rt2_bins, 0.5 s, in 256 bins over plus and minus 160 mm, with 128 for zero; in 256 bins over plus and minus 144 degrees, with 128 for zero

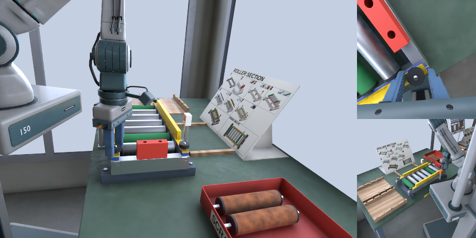R 406 -59 91, 0 -1 -100, -11 -99 1, 39. Base. Camera 601 -543 367, -7 94 -34, 99 11 9

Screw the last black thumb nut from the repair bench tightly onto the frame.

0 129 126 172 128 128 128 116 128 128 128
